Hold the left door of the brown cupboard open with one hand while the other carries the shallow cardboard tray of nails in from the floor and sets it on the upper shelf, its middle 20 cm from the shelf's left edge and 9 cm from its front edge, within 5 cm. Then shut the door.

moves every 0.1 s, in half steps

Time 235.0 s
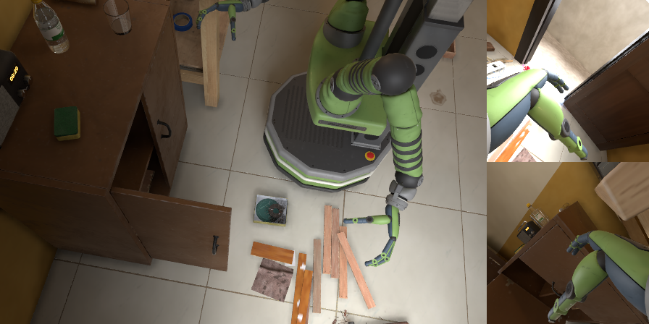C564 R495808533468526409405487530118t515472641i523610644m506610644e570722619 L605811334414538466458487590118t515527641i523390644m506390644e608710413

R502498501 L502498501
L502500501
L502502501
R502498501e508502499 L502508501e500510500
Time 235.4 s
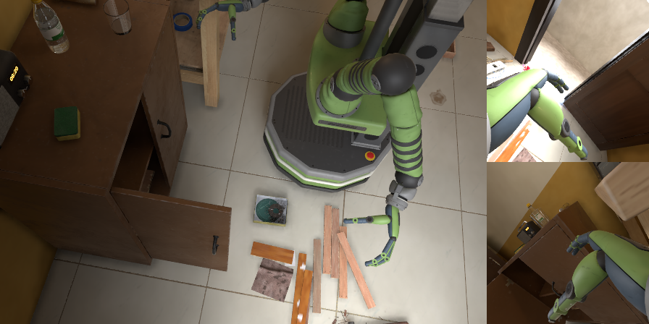C564 R495807533468526409405487530118t515472641i523610644m506610644e570722619 L605811334414538466458487590118t515527641i523390644m506390644e608710413

Re516506500 L502516501e500518500
Re523508500 L502524501e500526503
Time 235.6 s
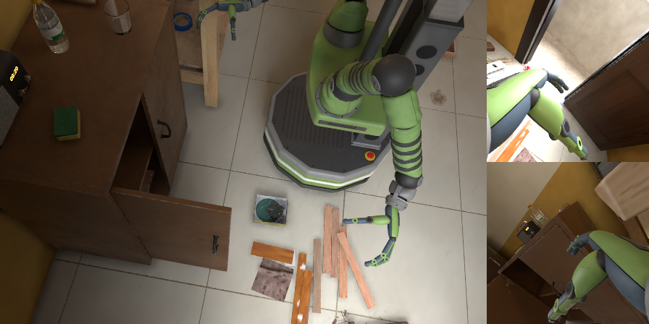C564 R495808533468526409405487530118t515472641i523610644m506610644e570723619 L605812334414538466458487590118t515527641i523390644m506390644e608711413

Re528510499 L502528501e500532503
R502496501e534512499 L502534501e499538502
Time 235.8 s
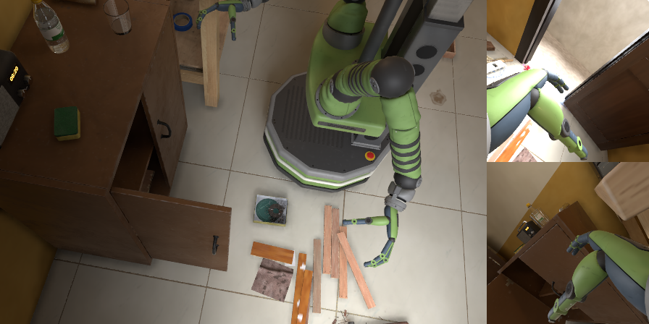C564 R495808533468526409405487530118t515472641i523610644m506610644e572723619 L605815335414538466458487590118t515527641i523390644m506390644e608713413

Re537516498 L502540501e499542502
Re542518498 L502546501e500548500
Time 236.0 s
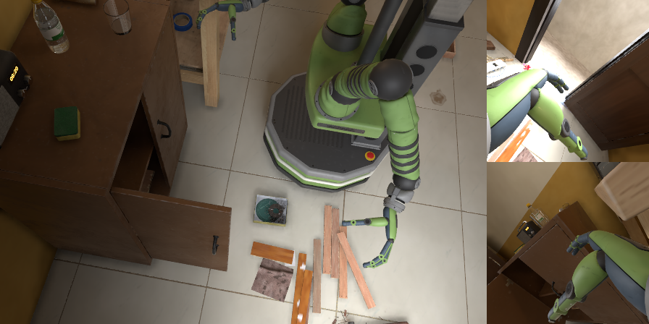C564 R495808533468526409405487530118t515472641i523610644m506610644e575724619 L605817335414538466458487590118t515527641i523390644m506390644e608716413

Re545522497 L500550500e500552500
Re548524497 L500554500e500556500
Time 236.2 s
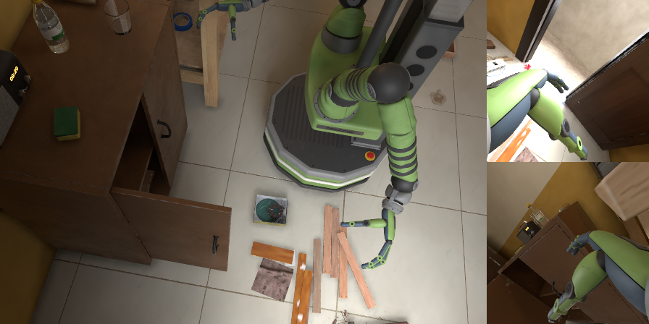C564 R495807533468526409405487530118t515472641i523610644m506610644e578726619 L605821335414538466458487590118t515527641i523390644m506390644e608720413

Re551526497 L500558500e501560498
Re551528497 L502560501e500562497
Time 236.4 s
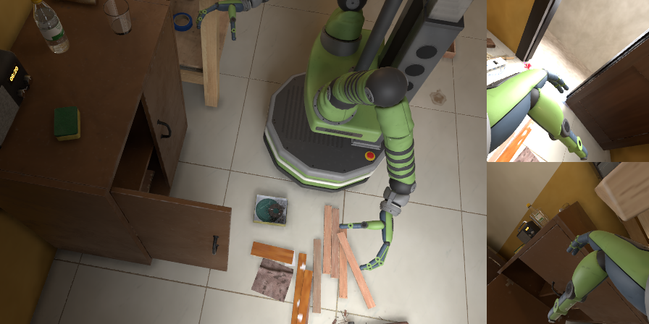C564 R495807533468526409405487530118t515472641i523610644m506610644e581728619 L605824334414538466458487590118t515527641i523390644m506390644e608724413

Re551530497 L502562501e501562496
Re549532495 L502562501e499562494
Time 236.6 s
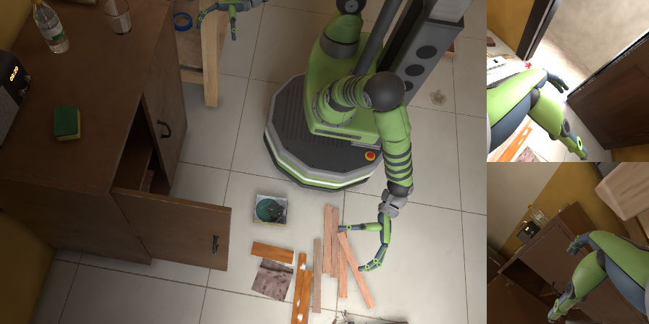C564 R495807533468526409405487530118t515472641i523610644m506610644e585730618 L605830334414538466458487590118t515527641i523390644m506390644e608729412

Re549534495 L502564501e499562494
Re549536495 L502562501e501562496
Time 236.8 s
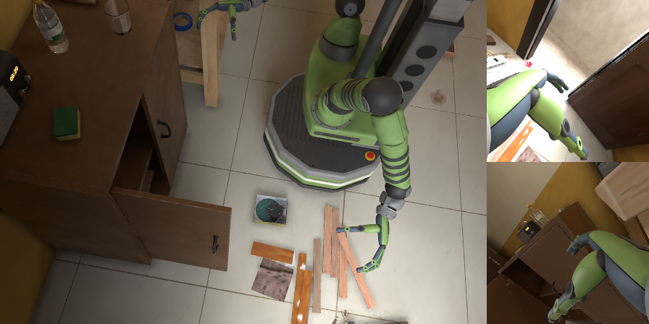C564 R495807533468526409405487530118t515472641i523610644m506610644e589732618 L605835334414538466458487590118t515527641i523390644m506390644e608734412

Re548538497 L502562501e500562497
Re548540497 L502558501e500560500
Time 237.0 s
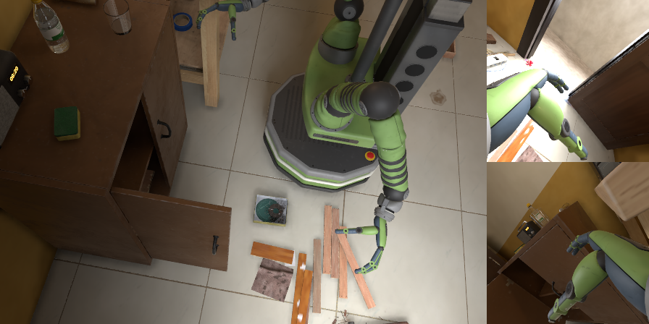C564 R495807533468526409405487530118t515472641i523610644m506610644e592735618 L605840334414538466458487590118t515527641i523390644m506390644e608738411

Re547540496 L500556500e500558503
Re547542496 L499550502e499556507
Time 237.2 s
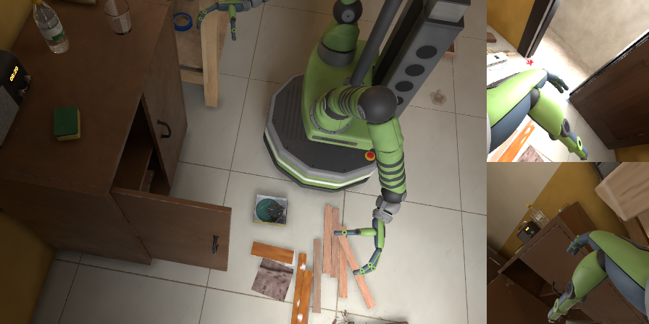C564 R495807533468526409405487530118t515472641i523610644m506610644e596738618 L605843334414538466458487590118t515527641i523390644m506390644e608743411

Re544544496 L499546502e500552510
Re538540497 L502540501e500548510
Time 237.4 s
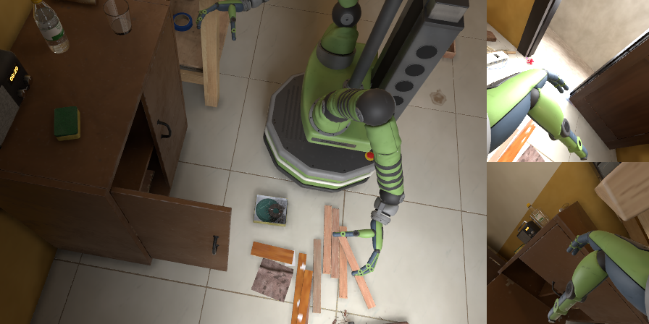C564 R495807533468526409405487530118t515472641i523610644m506610644e599741617 L605848334414538466458487590118t515527641i523390644m506390644e608747412

Re531534496 L502536501e501540506
R502500501e522526497 L502530501e500532503
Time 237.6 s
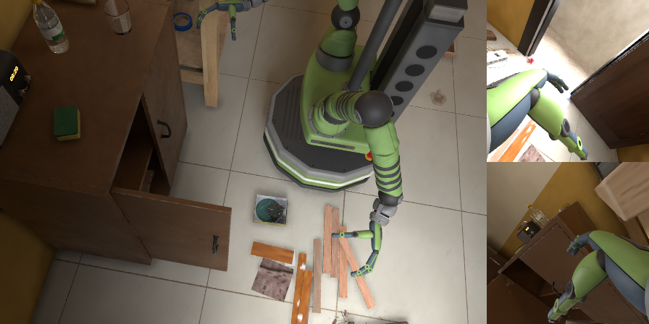C564 R495807533468526409405487530118t515472641i523610644m506610644e602744617 L605851335414538466458487590118t515527641i523390644m506390644e608750413

Re517520498 L502524501e500526500
L502516501e500518500
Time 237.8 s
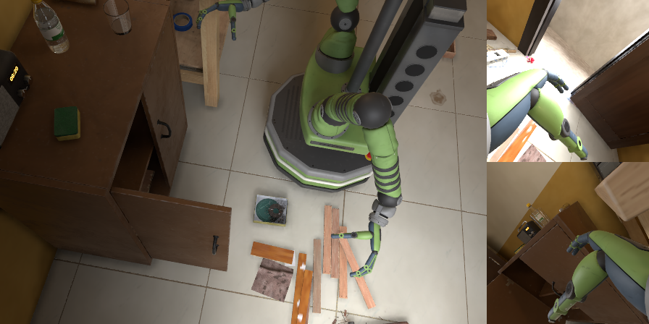C564 R495807533468526409405487530118t515472641i523610644m506610644e603746617 L605853335414538466458487590118t515527641i523390644m506390644e608752413

L502510501
hold
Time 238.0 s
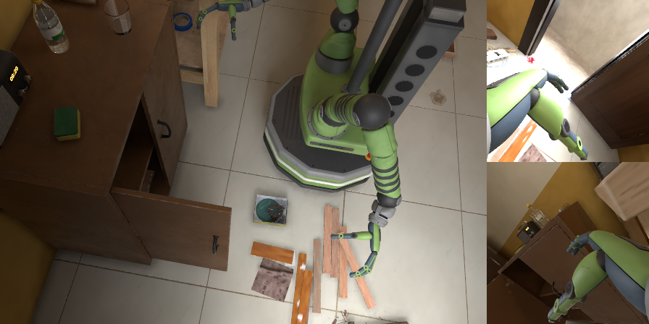C564 R495807533468526409405487530118t515472641i523610644m506610644e604746617 L605854335414538466458487590118t515527641i523390644m506390644e608753413

hold
hold
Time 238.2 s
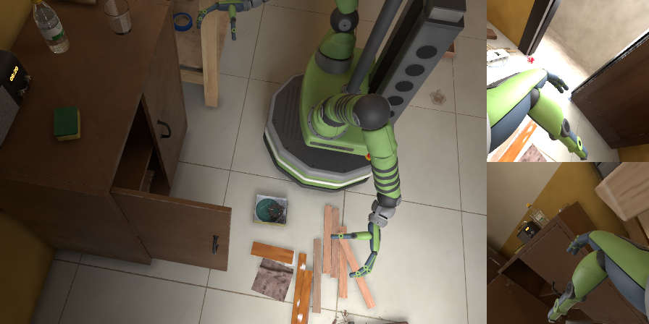C564 R495807533468526409405487530118t515472641i523610644m506610644e604747617 L605854335414538466458487590118t515527641i523390644m506390644e608753413

hold
R501500496503498505500t500504502i500495500m500495500 L486500502504504498500t500496502i500505500m500505500
R502498491510498513500t500510502i500490500m500489500 L469500504511508496500t500490502i500511500m500511500
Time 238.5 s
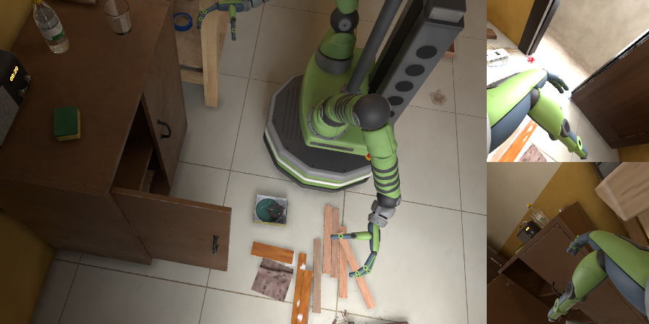C564 R495807533468526409405486530118t515473641i523609644m506609644e604747617 L605855335414539466459487590118t515527641i523391644m506391644e608753413

R505492481518496522500t500510502i500488500m500488500 L444498507519516492500t500490502i500512500m500512500
R509486472525496527500t500509503i500488500m500488500 L425498512527522488500t500492503i500512500m500512500
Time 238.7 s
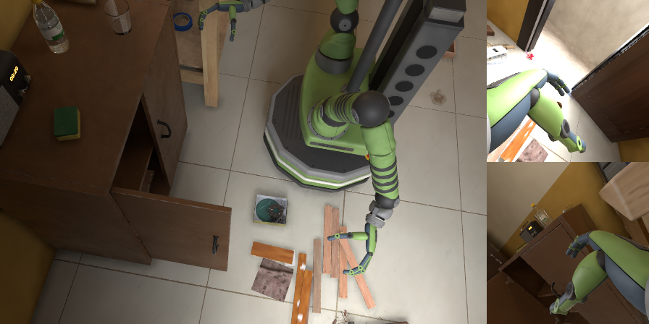C564 R495807532467529410406479528102t515482643i523599644m506599644e604747617 L601855335414542472462483591102t515518643i523401644m506401644e607752415

R514484466528494532500t500509502i500488500m500488500 L406500513532526485500t500492502i500512500m500512500
R517482462531494535500t500509500i500488500m500488500 L395502514535530482500t500491499i500512500m500512500
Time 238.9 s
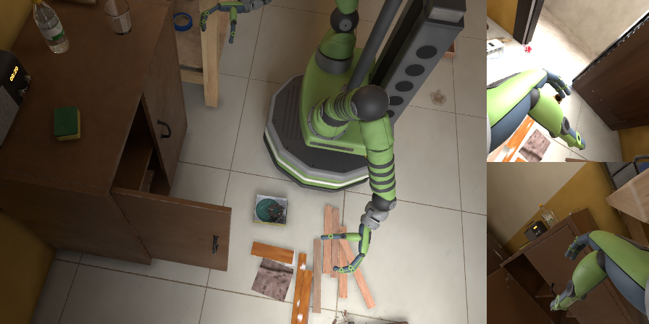C564 R496806530466532411407472525093t515485645i523593644m506594644e604746616 L596855336413545479466478591094t515515645i523407644m506407644e606750418

R518480461531492535500t500506498i500488500m500488500 L386506510534532476500t500495498i500505500m500505500
R519480456531492535500t500504499i500495500m500494500 L381512506532532472500t500497498i500505500m500505500
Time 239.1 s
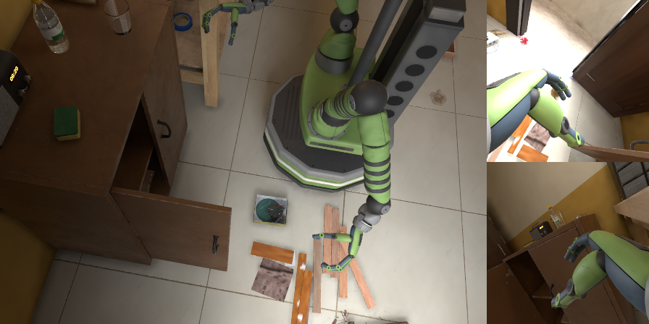C564 R497805526464537414411460520081t515488646i523584644m506584644e604746615 L585856338415553494474469591085t515513646i523413644m506413644e605749421

R520478455530492533500t500504498i500495500m500495500 L374518498527534468500t500494499m500504500
R521480453528492532500t500510500i500496500m500496500 L370526494524534466500t500494502i500503500m500502500
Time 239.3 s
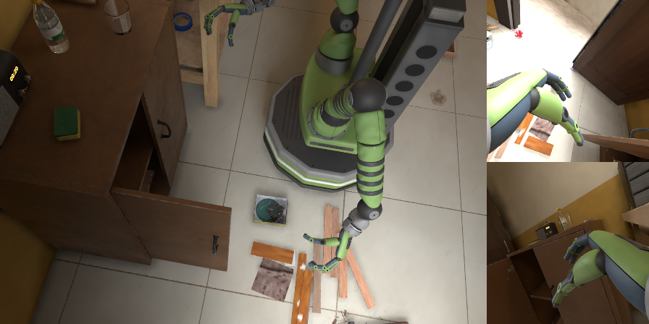C564 R498804524463539416413453516077t515492644i523583644m506583644e604745613 L578858339418558502478465591080t515509644i523415644m506415644e604748423

R523478452527494531500t500509501 L366536489517536465500t500481504i499514498m500507498
R524480450527494531500t500501500i500499500m500499500 L361544485513538464500t500500499i500501500m500501500
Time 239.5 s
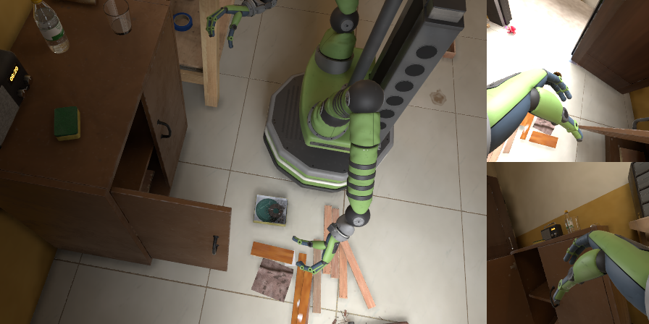C564 R500803520462542418417445511068t515497645i523580644m506580644e605745612 L569860339424564513483461591071t515503647i523419644m506417643e603749422

R524478450527494531500t500510502i499491499m500495499 L359556479506540467500t500500498i500499500
R525478449527494531500t500502500i500499500m500499500 L360564474502542468500t500490502i500507499m500505500
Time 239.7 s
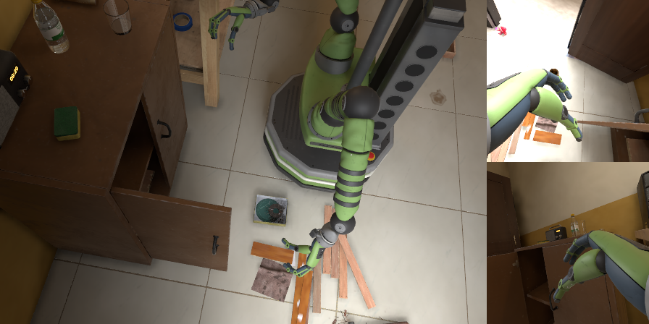C564 R502801516459545421423436504061t515501646i523576643m506578643e605744611 L556866338434571524490460591070t515503645i523419644m506417644e600751418

R526480447526494528500t500509502i500495499m500497499 L363576471495544473500t500499499i500497500m500499500
R528480445525494527500t500499499i501505500m500502500 L367584469490546480500
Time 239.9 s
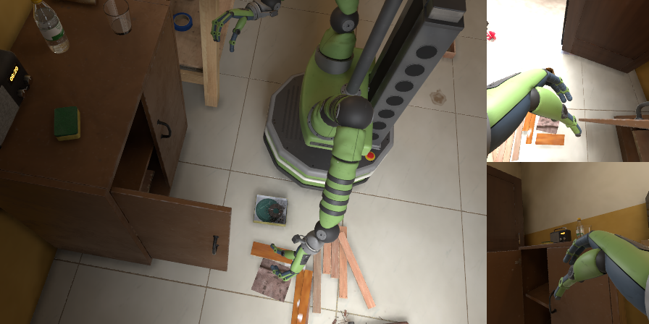C564 R503800512456547424428431498057t515504646i523575643m506577643e605744610 L547872336443576531498461592062t515497646i523422643m506420643e596755412

R528480445525494527500 L378592468487548487500e448582411
R529478444525494527500 L388596471485550496500
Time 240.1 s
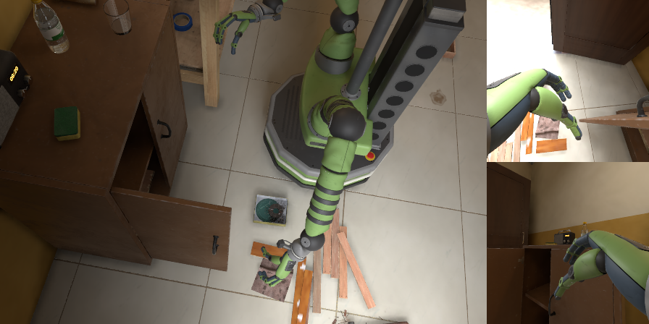C564 R505798508454549426433426493061t515503645i523579643m506579643e605744609 L538879334450579536508463593069t515500645i523417644m506417643e591760406

R527478443523494526500t500499500 L402596476485550506500
R528480441523494526500 L417592483486548515500
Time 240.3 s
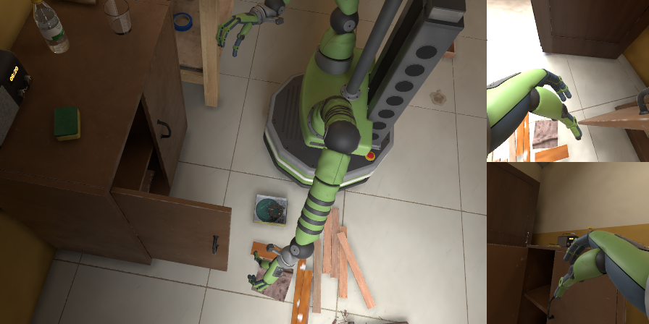C564 R507797504452551429438423487062t515502645i523580643m506579643e606743607 L531886332454580539521467592069t515500645i523417644m506417643e589767399

R528480438521494524500 L430586496487546523500
R528482438521494524500 L444578507488544529500
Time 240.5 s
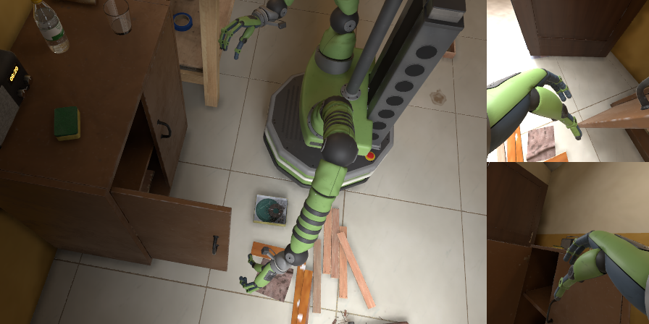C564 R508796500450551430442420483063t515502645i523580643m506579643e605743606 L526891331455579542530470590069t515500645i523417644m506417643e588774393

R527482437521494524500 L454566520490540535500
R527482437521496524500 L464556533492536539500
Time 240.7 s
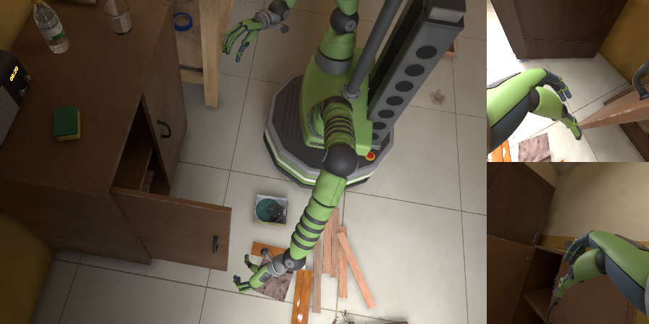C564 R510795494447552433449418476063t515502645i523580643m506579643e605743604 L522898333453576545545476586069t515500645i523417644m506417643e590780387

R526484434521496524500 L469542547491532544500
R527484433520496523500 L470532561491528547500
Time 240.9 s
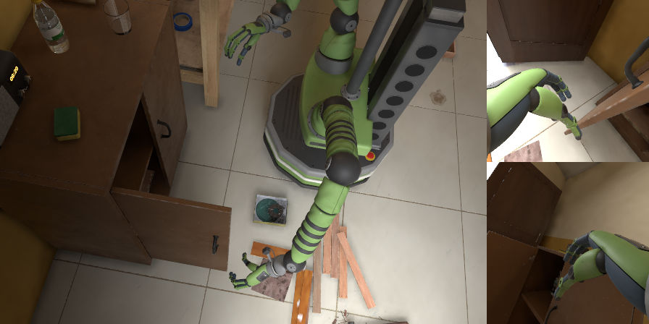C564 R512793490445552435454416471063t515502645i523580643m506579643e604743602 L519901337449571548555483582069t515500645i523417644m506417643e593786383

R526486431520494523500 L467520571493522545500
R525486433520494523500 L464512576495516542500
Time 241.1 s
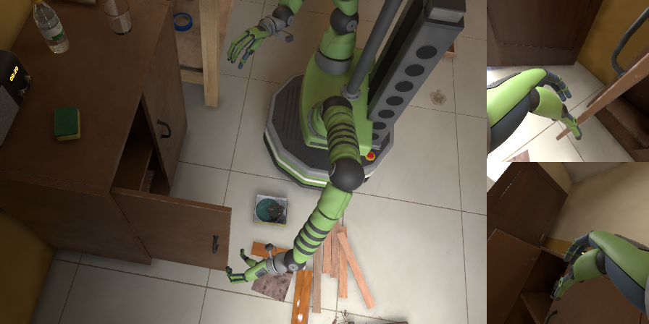C564 R514792485442552437459415466063t515502645i523580643m506579643e603742600 L516903342444566550561492579069t515500645i523417644m506417643e596790380

R523486432518494522500 L464504578497512533500
R522488430518496522500 L469500575498508522500
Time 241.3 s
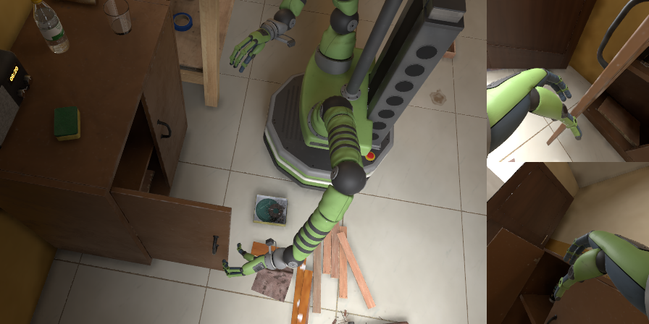C564 R515792480440552439465415461063t515502645i523580643m506579643e602742597 L513903348440561551564498577069t515500645i523417644m506417643e598792379

R521490428518496522500 L482498572499508512500
R521492428518494522500 L494496572499510504500
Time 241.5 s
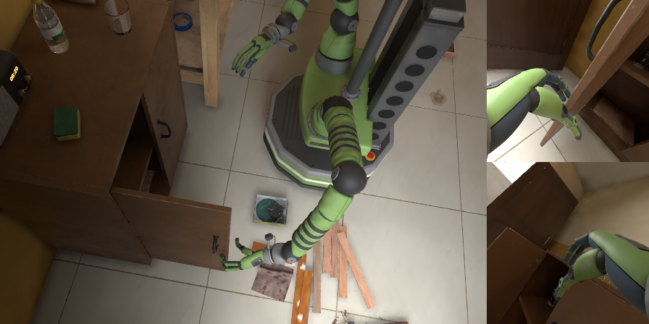C564 R516791476439552441468415458063t515502645i523580643m506579643e601742594 L512903352439560552565500576069t515500645i523417644m506417643e599793378

R520492426518494522500 L504498569500514503500
R517494427518494522500 L507498566500514500500
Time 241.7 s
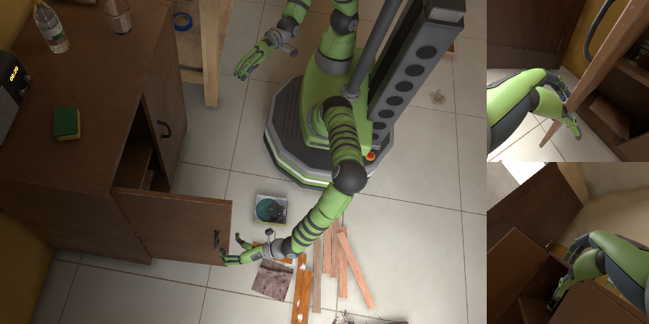C564 R518790469436551443475416453063t515502645i523580643m506579643e600742591 L512903358441560554567500574069t515500645i523416644m506417643e599791379

R515494426518494522500 L507498556500514500500
R514496427517494521500 L505498549500512500500
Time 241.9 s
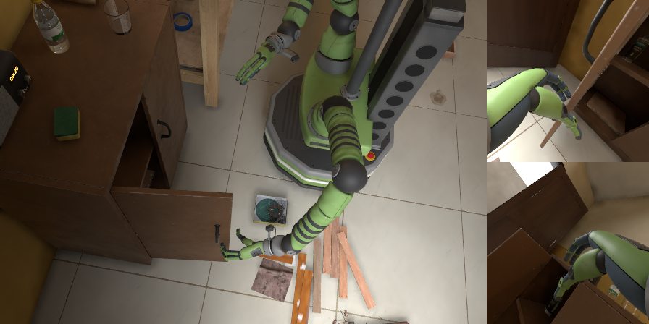C564 R519790463434550444481417448063t515502645i523580643m506579643e598743587 L512903363443560556570500572069t515500645i523416644m506417643e599791379

R512496436514494518500 L504496541
R511500447510496516500 L502498532500508500500
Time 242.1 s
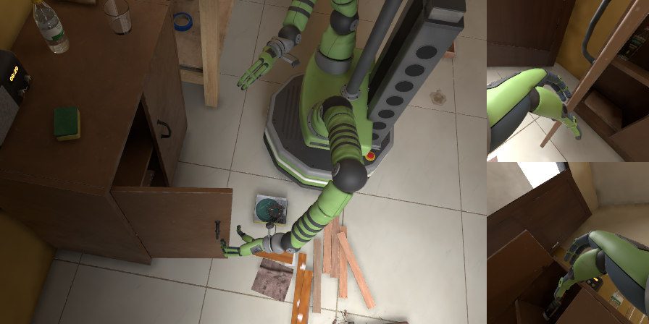C564 R519790458432549445485418445063t515502645i523580643m506579643e597743583 L513903366444560557571500570069t515500645i523416644m506417643e598790380

R506498467 L503496522
hold
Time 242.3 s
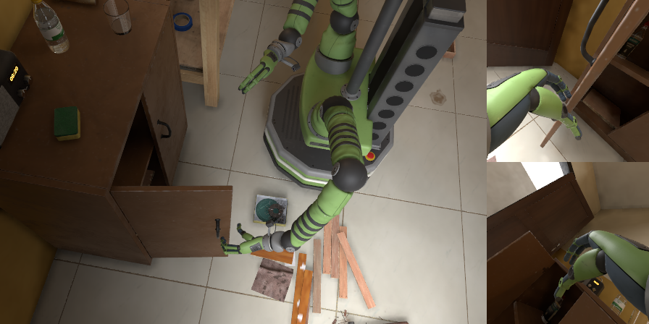C564 R520790456431548445488419443063t515502645i523580643m506579643e596743581 L513903367445560558573500569069t515500645i523416644m506417643e598789380

hold
L502498501
